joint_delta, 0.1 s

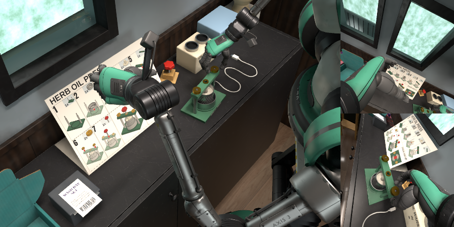R joints -10 108 -44 110 29 8 53, 318 -436 143, 2 0 -100, 90 43 1, 41, tips 15 19 124, 24 75 125, 6 75 125, -10 40 66, -22 39 59. L joints 47 29 -16 114 62 -82 70, 494 65 545, 1 -84 -55, -100 -5 6, 96, tips 15 12 123, 21 -106 124, 4 -106 125, -13 -107 122, -28 -104 102. Torso joints 440. Base. Camera 275 698 1150, 12 -65 -75, -98 -19 0

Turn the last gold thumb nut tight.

R380515602449362597568499t500500500i500500500m500500500r500500500l500500500 L494501501502499503498500 T503 B500500500
